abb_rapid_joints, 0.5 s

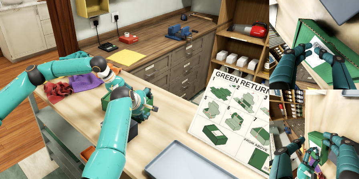R joints 143 46 -86 72 89 -51 -150, 728 46 1029, 64 43 -64, -52 -36 -77, 49, tips 0 -34 146, 12 33 147, -12 33 147. L joints 130 67 -77 76 90 -74 13, 720 217 950, 48 -12 -87, -77 41 -49, 4, tips 0 8 143, 12 -13 146, -12 -12 147. Torso joints 299. Base. Camera 377 -541 1555, 38 75 -55, 89 -46 -2
T_ROB_R: MoveAbsJ [142.8,46.1,-86.5,71.9,89.4,-50.7,-150.5], vmax, fine, tool0;
T_ROB_R: g_MoveTo 49.4;
T_ROB_R: Set_thumb [0.0,-33.8,145.7];
T_ROB_R: Set_index [11.5,32.7,146.8];
T_ROB_R: Set_middle [-11.5,32.7,146.6];
T_ROB_L: MoveAbsJ [130.0,67.0,-77.2,75.6,90.2,-73.8,13.1], vmax, fine, tool0;
T_ROB_L: g_MoveTo 4.1;
T_ROB_L: Set_thumb [0.0,8.5,142.5];
T_ROB_L: Set_index [11.5,-13.1,146.5];
T_ROB_L: Set_middle [-11.5,-12.4,146.6];
Set_torso [298.6];
Set_base [0.0,0.0,0.0];

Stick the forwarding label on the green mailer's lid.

T_ROB_R: MoveAbsJ [142.7,46.0,-86.3,71.4,89.7,-50.8,-151.0], vmax, fine, tool0;
T_ROB_R: g_MoveTo 49.3;
T_ROB_R: Set_thumb [0.0,-33.9,145.6];
T_ROB_R: Set_index [11.5,32.6,147.1];
T_ROB_R: Set_middle [-11.5,33.1,147.2];
T_ROB_L: MoveAbsJ [129.5,66.6,-77.4,75.1,90.2,-73.4,12.8], vmax, fine, tool0;
T_ROB_L: g_MoveTo 21.0;
T_ROB_L: Set_thumb [0.0,25.4,149.4];
T_ROB_L: Set_index [11.5,-13.4,146.6];
T_ROB_L: Set_middle [-11.5,-13.5,146.7];
Set_base [0.3,-0.1,0.0];
